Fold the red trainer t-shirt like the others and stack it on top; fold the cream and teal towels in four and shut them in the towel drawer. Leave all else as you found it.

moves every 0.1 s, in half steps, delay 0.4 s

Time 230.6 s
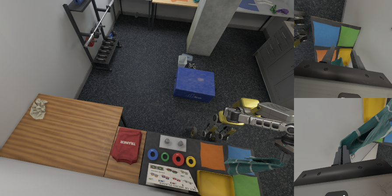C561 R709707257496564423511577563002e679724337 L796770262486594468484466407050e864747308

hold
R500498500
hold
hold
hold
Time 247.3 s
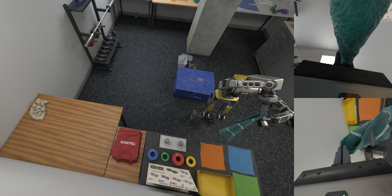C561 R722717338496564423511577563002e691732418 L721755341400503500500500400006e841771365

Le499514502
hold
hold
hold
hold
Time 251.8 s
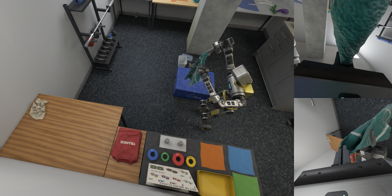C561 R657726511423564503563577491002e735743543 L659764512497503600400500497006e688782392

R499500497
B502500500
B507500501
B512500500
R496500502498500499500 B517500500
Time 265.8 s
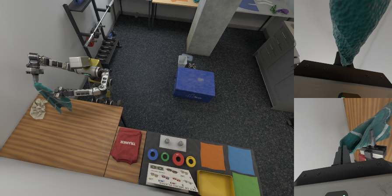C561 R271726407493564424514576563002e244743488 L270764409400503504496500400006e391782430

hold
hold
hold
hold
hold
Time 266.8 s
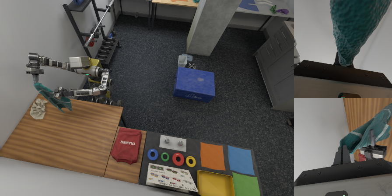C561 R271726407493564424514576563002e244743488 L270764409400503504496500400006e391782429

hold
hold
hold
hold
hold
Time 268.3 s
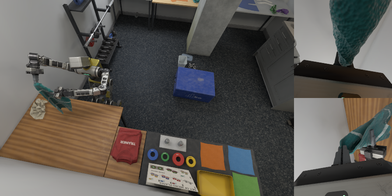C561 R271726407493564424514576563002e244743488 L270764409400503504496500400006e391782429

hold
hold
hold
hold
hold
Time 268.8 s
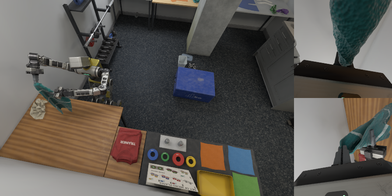C561 R271726407493564424514576563002e244743488 L270764409400503504496500400006e391782429

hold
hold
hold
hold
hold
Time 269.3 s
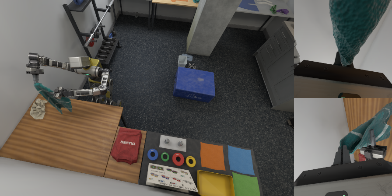C561 R271726407493564424514576563002e244743488 L270764409400503504496500400006e391782429

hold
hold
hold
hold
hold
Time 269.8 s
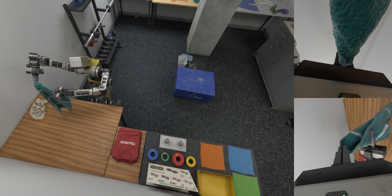C561 R271726407493564424514576563002e244743488 L270764409400503504496500400006e391782429

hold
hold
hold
L510500499500500500540
L523498498500500500540
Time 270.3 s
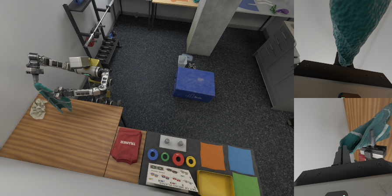C561 R271726407493564424514576563002e244743488 L270764409400503504496500400006e391782429

L542498499500498500540
L559498499500500500540
L572498498500500500540
L577498496500500500540
L576496498500500500540
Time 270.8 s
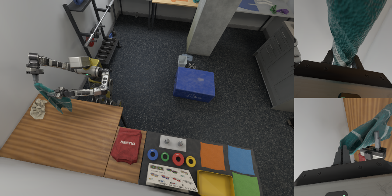C561 R271726407493564424514576563002e244743488 L275764409400503504496500400046e395783430

L574500497500502500540
L568508495500502500517
L562520491500500500507
L548542486499504497500
L534564482499510494495
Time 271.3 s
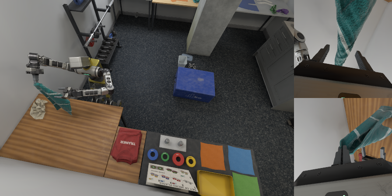C561 R271726407493564424514576563002e244743488 L293763408400503504496500400086e409786433

L521580476499510494500e504540498
L513590473499510494495
L513594473499510494500
L513594473499510494494
L512594472499510494500
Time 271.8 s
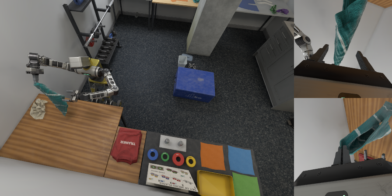C561 R271726407493564424514576563002e244743488 L307774405400505508492500400088e419795436

L512594472499510494494
L513594473499510494500
L513594473499510494495
L513594473500510493500e471528493
L513594473500510493494e467526492
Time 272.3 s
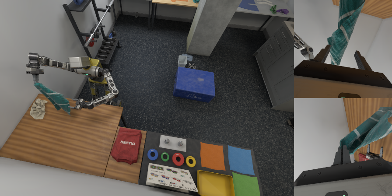C561 R271726407493564424514576563002e245743488 L310800397402510517483499402071e418807435

L513594473499510494500e459526489
L512588475499510494500
L508552484
L502516494
L500500500
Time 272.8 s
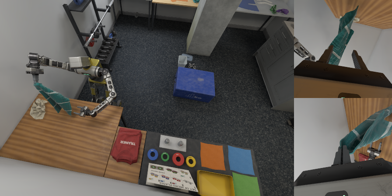C561 R271726407493564424514576563002e244743488 L315828389405516528472500404060e408818433

L500500500
hold
hold
hold
hold
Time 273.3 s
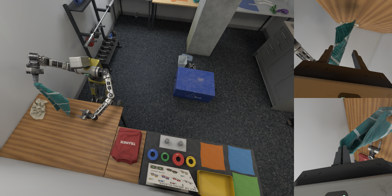C561 R271726407493564424514576563002e244743488 L315835387406517530469500405060e404820432

hold
hold
hold
hold
hold
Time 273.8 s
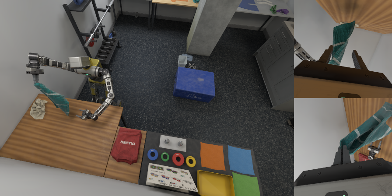C561 R271726407493564424514576563002e244743488 L315835387406517530470500405060e404820432

hold
B508500501
B523500502
B539500504
B548500505
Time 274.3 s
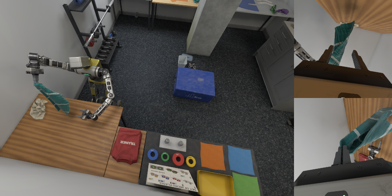C561 R271726407493564424514576563002e244743488 L316835387406517530470500405060e404820432

B548500505
B540500504
B525500502
hold
hold
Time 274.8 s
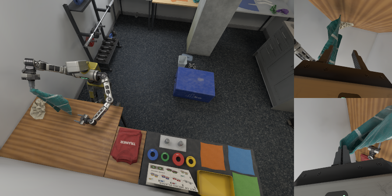C561 R269726389494564424513576563002e242743473 L314835369406518529471500404060e403820419

hold
hold
hold
hold
hold
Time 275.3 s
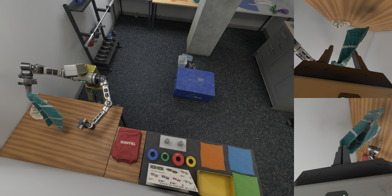C561 R269726381494564423512577563002e240743461 L313835361406517528471500404060e401820408

hold
hold
hold
hold
hold
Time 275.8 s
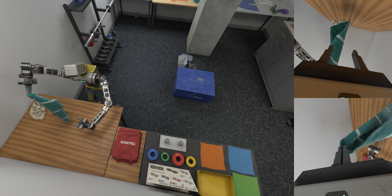C561 R269726380494564423513576563002e240743461 L313835361406517528471500404060e401820408

hold
R515500496497496501500 L523496501496502492500
R531500490497492501500 L545492504490504483500
R538500487496492502500 L555490504488506482500
R538502487496492502500 L554492502488506482497
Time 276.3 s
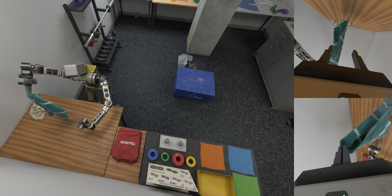C561 R269726380494564423513576563002e240743461 L313835361406517528471500404060e401820408

R535502487496492499500 L553492504488506482497
R535500487496490499500 L553492504488504482500
R538500487494490501500 L555492504489506481500
R538500487496492502500 L555490501487506479500
R535500487496492502500 L554490502486506481500
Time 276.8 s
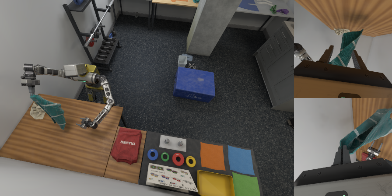C561 R277726377499562421508578561002e243743459 L325833362410533529467495406057e408814409

R537500489494492501500 L555492504488506482500
R537502489494492501500 L555492504489504481500
R535502487494490501500 L554490502489504481500
R535500487497490501500 L554490502488506482500
R535500487497492501500 L555490501488506482497e519472515
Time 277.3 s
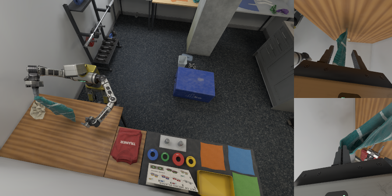C561 R288726374505558419502581558002e247743455 L342830362420554528461490409057e416806412

R537500489494492501500 L555490501488506482500
R537500489494492501500 L555490501489506481500
R537500489494492501500 L554490502489506481500
R536500486494492501500 L557490502488504482500
R535502487494492501500 L557490502488504482500
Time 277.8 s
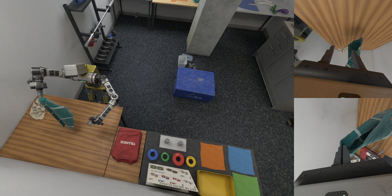C561 R296727370511556418498583556002e251743453 L355828363431568525456487411054e421801415

R537502489497490501500 L555490501488506482500
R537500489497490501500 L555490501489506481500
R537500489494492501500 L557490502489506481497
R537500489494492501500 L557490502488504482500
R537500489494492501500 L555488501486504481500
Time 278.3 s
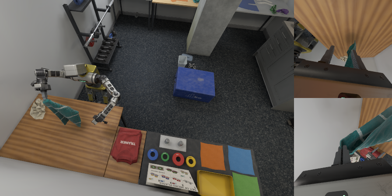C561 R306727367516552416493585552002e255744450 L371825363445581519449486415054e426796418

R535500487494492501500 L555488501487506479500
R535500487494492501500 L557488502489506481500
R535500487494490501500 L558488500488506482500
R534500489497492501500 L553488500490504483500
R521500495497496501500 L532492500493502488500
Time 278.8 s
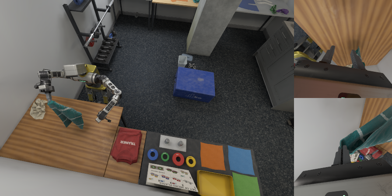C561 R316727364523549416488587548002e261745448 L386822363461592511443486419051e430792422

hold
hold
hold
hold
hold
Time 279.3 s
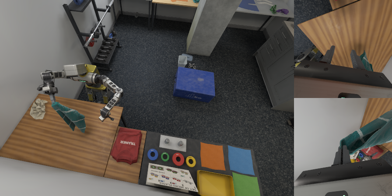C561 R324727361527547416485588544002e267746446 L398820364475597504438487423051e433790426

R500500500
hold
hold
hold
hold
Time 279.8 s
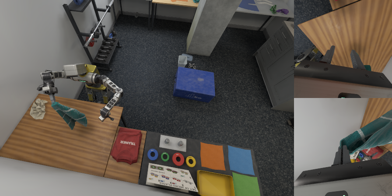C561 R324727361527547416485588544002e266746446 L398820363475597504438487423051e433790426

hold
hold
hold
hold
hold
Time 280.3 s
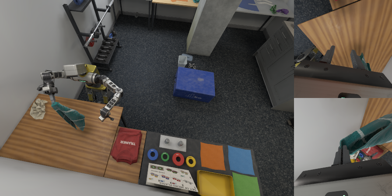C561 R324727361527547416485588544002e266746446 L398820363475597504438487423051e433790426

hold
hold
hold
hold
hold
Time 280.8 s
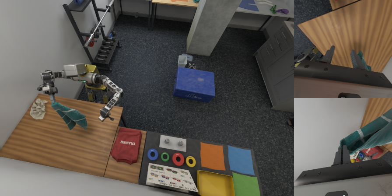C561 R324727361527547416485588544002e266746446 L398820363475597504438487423051e433790426

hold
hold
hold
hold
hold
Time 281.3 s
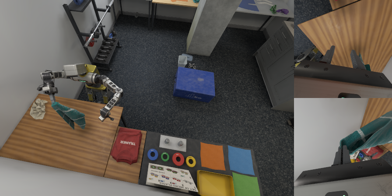C561 R324727361527547416485588544002e266746446 L398820363475597504438487423051e433790426

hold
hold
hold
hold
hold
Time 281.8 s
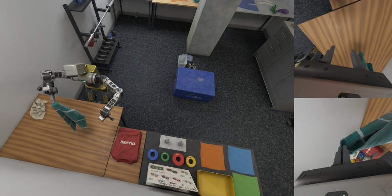C561 R324727361527547416485588544002e266746446 L398820363475597504438487423051e433790426

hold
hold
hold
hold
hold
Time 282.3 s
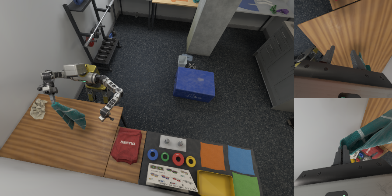C561 R324727361527547416485588544002e266746446 L398820363475597504438487423051e433790426

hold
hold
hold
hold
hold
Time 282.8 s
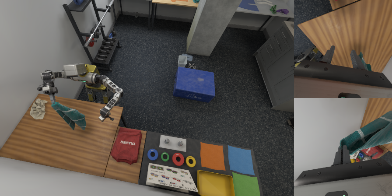C561 R324727361527547416485588544002e266746446 L398820363475597504438487423051e433790426

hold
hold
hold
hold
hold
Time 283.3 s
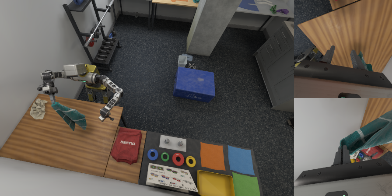C561 R324727361527547416485588544002e266746446 L398820363475597504438487423051e433790426

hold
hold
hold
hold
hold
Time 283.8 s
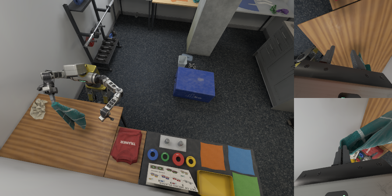C561 R324727361527547416485588544002e266746446 L398820363475597504438487423051e433790426

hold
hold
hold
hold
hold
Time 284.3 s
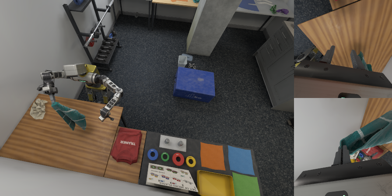C561 R324727361527547416485588544002e266746446 L398820363475597504438487423051e433790426

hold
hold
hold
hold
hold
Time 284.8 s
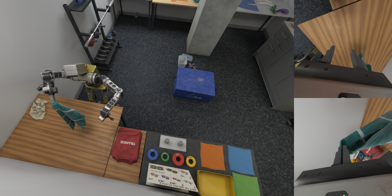C561 R324727361527547416485588544002e266746446 L398820363475597504438487423051e433790426

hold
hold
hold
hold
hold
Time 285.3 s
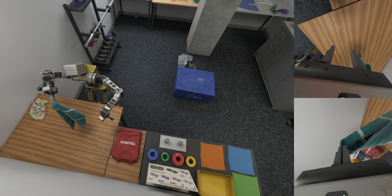C561 R324727361527547416485588544002e266746446 L398820363475597504438487423051e433790426

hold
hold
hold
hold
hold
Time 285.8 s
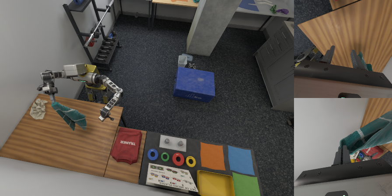C561 R324727361527547416485588544002e266746446 L398820363475597504438487423051e433790426

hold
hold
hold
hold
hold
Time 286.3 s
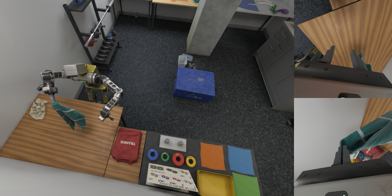C561 R324727361527547416485588544002e266746446 L398820363475597504438487423051e433790426

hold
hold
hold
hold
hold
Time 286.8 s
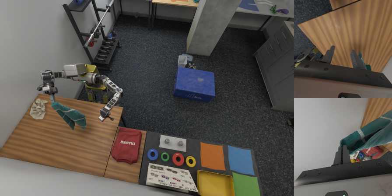C561 R324727361527547416485588544002e266746446 L398820363475597504438487423051e433790426

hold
R495498504500494500500 L493506500503500507500e501496503
R487498508500490500500 L483510500507498512500
R482500509500490500500 L480510501508496513500
R484500509500490500500 L480510501508496513500
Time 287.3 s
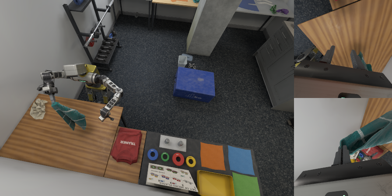C561 R324727361527547416485588544002e266746446 L398820363475597504438487423051e433790426

R486500510500490500500 L480510501510496514500
R486500510500490500500 L480512501510498514497
R484500509500488500500 L480510501508498513500
R484500509500488500500 L480510501508496513500
R484498509500490500500 L481510499508496513500
